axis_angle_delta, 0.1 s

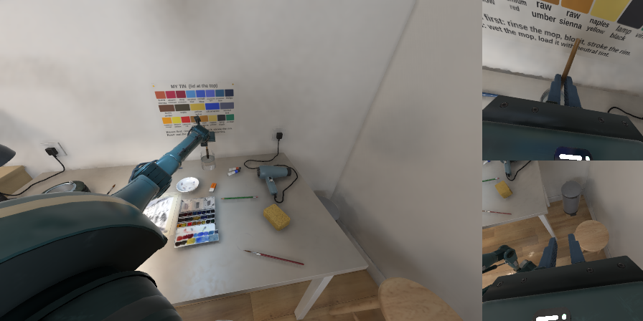R 384 -365 243, 57 42 -70, 65 -76 8, 23. L 650 668 177, 62 57 -54, 68 -74 0, 8. Base. Head 35 33. Camera 102 51 566, 69 48 -55, 57 -82 0

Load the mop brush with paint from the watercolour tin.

right position: 0.0 0.0 0.0
left position: 0.0 -0.3 -1.9; rotation: 0.90 0.39 -0.18 0.1; gripper: 0.0
base: 0.0 0.0 0.0
head: -0.1 0.0
